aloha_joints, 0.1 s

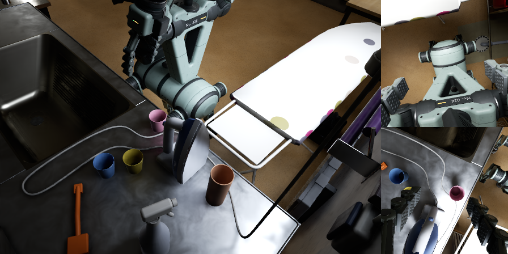R joints 153 -2 116 65 12 103 110, 391 -516 296, -20 -11 -97, -21 98 -7, 77. L joints 159 15 -105 83 -25 105 -112, 333 -9 316, 0 0 -100, 0 -100 0, 116. Torso joints 267. Camera 867 -852 715, -42 50 -76, 71 70 7
[2.783, 0.263, -1.827, 1.444, -0.428, 1.832, -1.959, 1.00, 2.666, -0.028, 2.022, 1.133, 0.211, 1.802, 1.923, 0.66, 0.267]

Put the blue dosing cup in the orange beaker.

[2.783, 0.263, -1.827, 1.444, -0.428, 1.832, -1.959, 1.00, 2.593, 0.025, 2.038, 1.120, 0.156, 1.726, 1.855, 0.66, 0.268]
